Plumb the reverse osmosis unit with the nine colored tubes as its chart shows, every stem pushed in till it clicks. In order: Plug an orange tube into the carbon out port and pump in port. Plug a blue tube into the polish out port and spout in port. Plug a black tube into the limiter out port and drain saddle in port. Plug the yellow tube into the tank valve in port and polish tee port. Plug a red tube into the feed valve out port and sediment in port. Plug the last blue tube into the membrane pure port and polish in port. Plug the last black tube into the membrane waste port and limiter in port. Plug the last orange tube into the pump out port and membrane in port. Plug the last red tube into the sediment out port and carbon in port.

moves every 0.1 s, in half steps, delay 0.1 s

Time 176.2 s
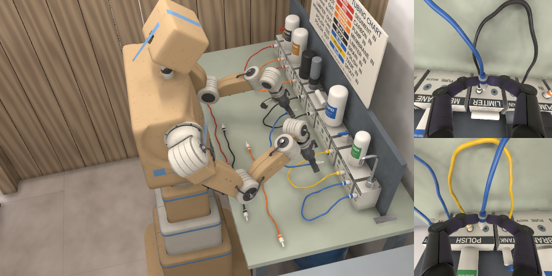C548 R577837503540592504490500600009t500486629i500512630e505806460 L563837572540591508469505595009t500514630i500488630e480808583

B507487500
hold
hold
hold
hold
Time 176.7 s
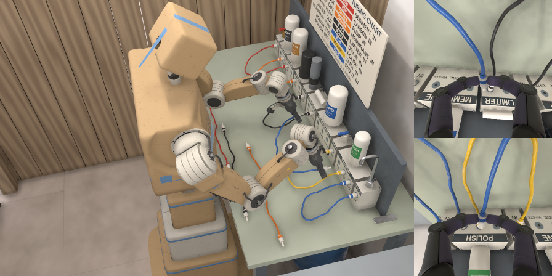C548 R582837496540592504490500600009t500486629i500512630e510806454 L569837565540591508469506595009t500514630i500488630e485808578

hold
hold
hold
hold
hold
hold
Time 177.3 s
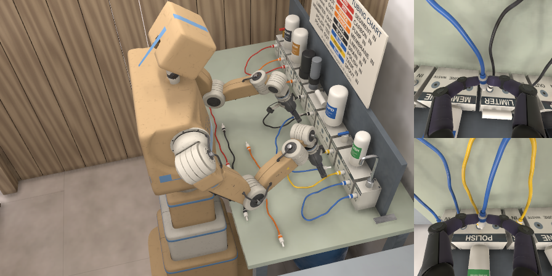C548 R582837496540592504490500600009t500486629i500512630e510806454 L569837565541591508469506595009t500514630i500488630e485808578

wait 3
R509496507500498500500 L514496488498502500500
R521498517500496502500 L530498471494506499500
R526506529499492504500 L542502454490510499500
R528514536499490504500t500506497i500490495 L546508441486514500500t500492496i500513493
R521520535501490504500t500508496i500488493 L539516436482516499500t500491495i500515491
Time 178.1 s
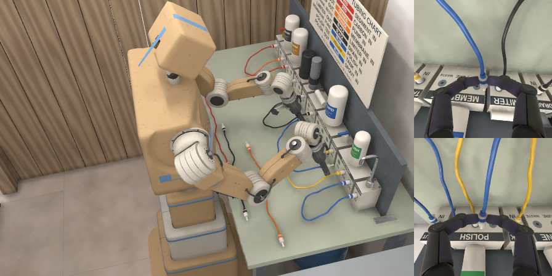C548 R585837499539592505488500599009t500486629i500512630e514803457 L574837561541591504472508596009t500514630i500488630e490805575

R512524525500490502500t500509495i500486492 L526522442483516496500t500489494i500517489
R504520514t500510494i500484490 L516522459490510497500t500488493i500518488
R503512506t500511493i500482489 L509516480t500487492i500520486
R502506502i500484490 L503508493i500521485
Rt500507497i500489494 Lt500488493i500519487
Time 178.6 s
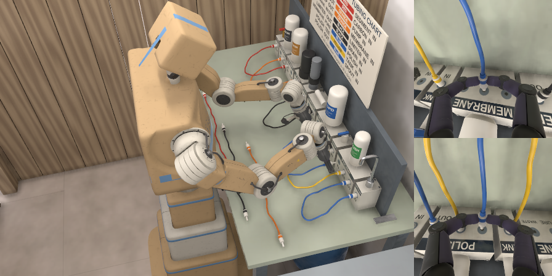C548 R590844506536593507481500598008t500487629i500512629e518798459 L583843547540591488483520596009t500513629i500488630e495800571

Rt500505498i500492496 Lt500492496i500514492
Lt500494497i500510494
hold
hold
hold
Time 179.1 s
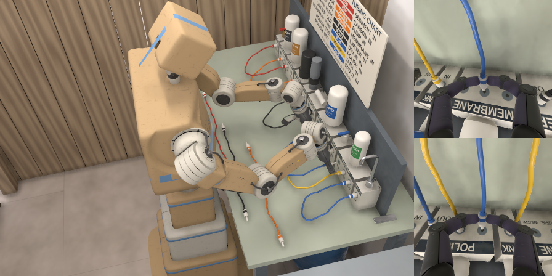C548 R590844506536593507481500598009t500486630i500512630e518798459 L583844547541591488483520596009t500513630i500488630e495800571

hold
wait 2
R502496502501502504500 L504498501498500500500
R505494503 L508498503498500502500
R507496505499502504500 L510496503
R508496503 L510496503
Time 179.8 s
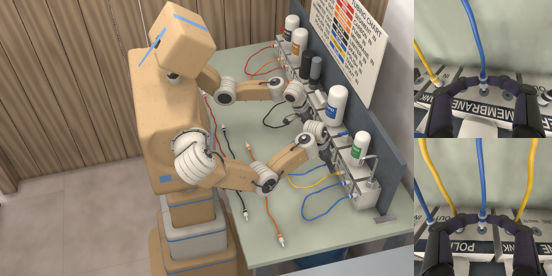C548 R592844506534594506482500598009t500486630i500512630e519797460 L585844547540591487483521596009t500513630i500488630e496799571

R510496501 L510496503
R510496501 L508496503
L504496501
Lt500492496i500513493
Lt500491495i500515492
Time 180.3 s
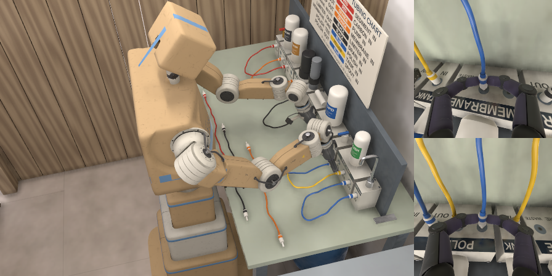C548 R594844507533594506482500598009t500486630i500512630e522793462 L587844548540591487483521596009t500513630i500488630e499796571

Lt500490494i500517490
Lt500488493i500519488
Lt500487492i500520487
Li500521486
R502498502 L504496501t500487492
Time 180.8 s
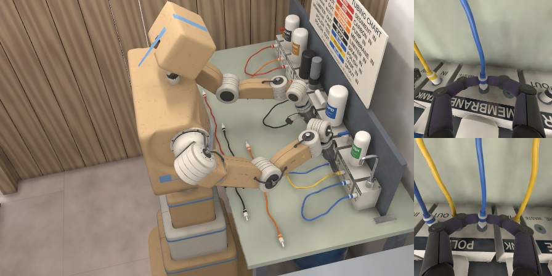C548 R594844507533594506482500598009t500486630i500512630e522793462 L587844548540591487483521596009t500513629i500488630e499796571

R508496501 L510496503
R512496502t500506496i500491495 L515496504
R517496504t500508495i500488493 L515496504
R517496504t500509495i500486492 L519494503
R517496504502500498500t500510494i500484491 L521494505
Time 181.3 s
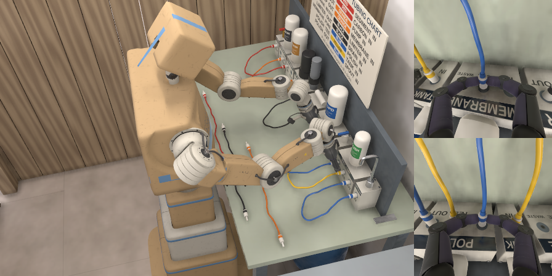C548 R596844507533594506482500598009t500486629i500512629e524790463 L589844548539591487483521596008t500513629i500488630e501794572

R517494504t500511493i500482489 L519496503
R512494502t500512492i500481487
R506496501 L508494503
R498494500 L502494502
R494494499 L498494500
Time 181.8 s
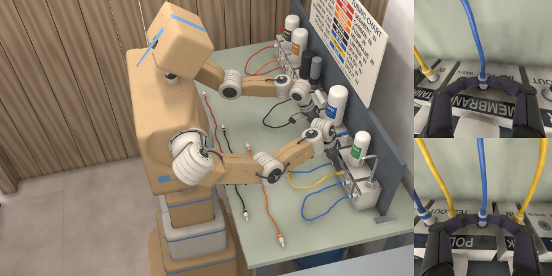C548 R597844507534594506482500598009t500487629i500512629e525789463 L590844548540591487483521596008t500513629i500488629e502792572

hold
hold
R500496502
R506496501
R506496501
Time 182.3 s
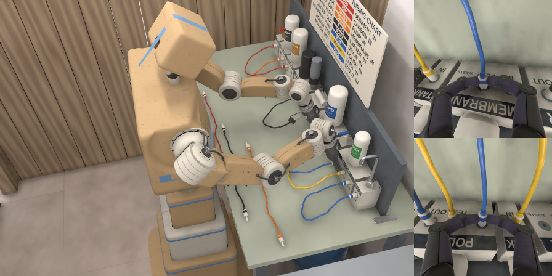C548 R597844508533594506482500598009t500487629i500512629e524790463 L590844548540591487483521596009t500513629i500488630e501793572

hold
R502496502
R498496500
hold
hold
Rt500509495i500485491 Lt500490494i500517490
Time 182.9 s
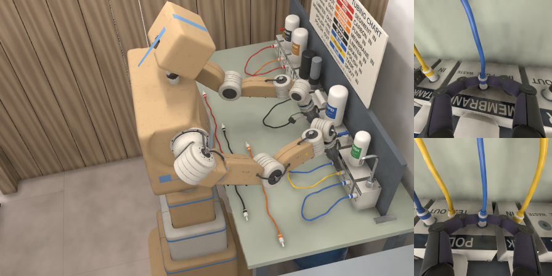C548 R598845508534594506482500598009t500487629i500512629e524790463 L590844548540591487483521596009t500513629i500488630e501793572

Rt500503498i500494497 Lt500496498i500506497
Rt500499500i500501500 Lt500501500i500499500
R498496500t500497500i500503500 Lt500503500i500497500
Lt500503500
L498498500
R495494497 L494494501i500499500
R491482493500502500500t500499500 L489482508500498500500
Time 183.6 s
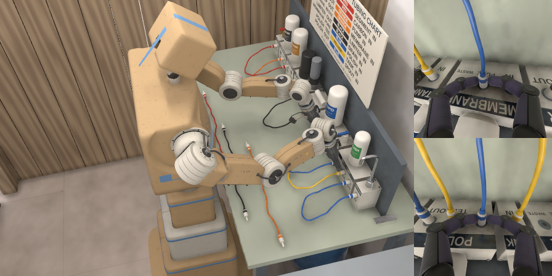C548 R598844508534594506482500598014t500484628i500514630e524790463 L591844548540591487483521596015t500517629i500485630e501793572

R486468488502506500500t500499500 L482468517502494500500i500499500
R479466469506514497500i500501501 L469468537504486499500
R474472447508524497500t500500501i500502501 L458472557504476499500
R470480436508530497500 L450478570506470499500
R470484430509534495500t500500501 L446484577506466501500i500499501
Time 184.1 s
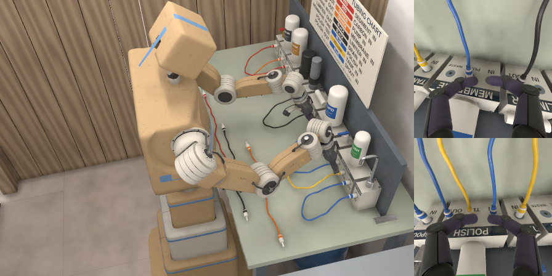C548 R594837499536593506496496600016t500483629i500516630e520797459 L583837558542591495470519594017t500517629i500484630e496799574

R470488432509534495500 L446488577506466501500
R472488431509532495500 L448488576506466501500t500500501
R478490445508526497500 L458490561506472499500
R484492462504520497500 L472492542504480499500
R491496479 L483496525
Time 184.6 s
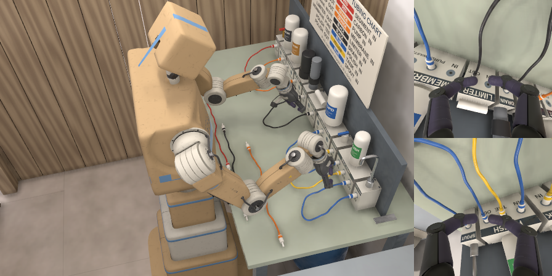C548 R587834482542591503522487597017t500483630i500516630e510807450 L571835577541590511445515582017t500517630i500483631e486807581

R495498495500504500500 L493496509502496502500
R498498498
hold
hold
B494500500
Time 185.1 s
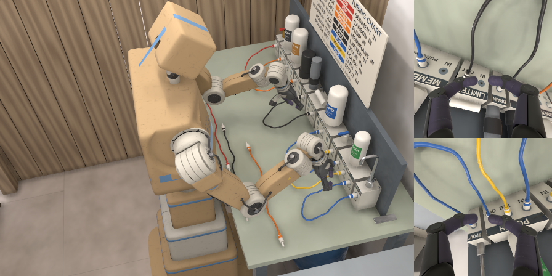C548 R587834481542591502526486596017t500483630i500516630e509808448 L569834579540591513442514581017t500517630i500483631e485808583

B483501500
B470502500
B460503501
B450504501
B443504500
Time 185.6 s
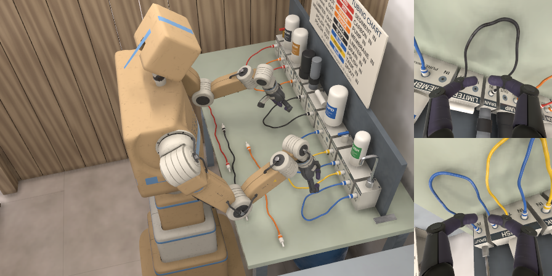C548 R572834479542591502526486596017t500483630i500516630e496808447 L555834578540590513442514581017t500517630i500483631e472808581

B439504500
B436505501
B436505501
L498498500 B440504501
B446504501
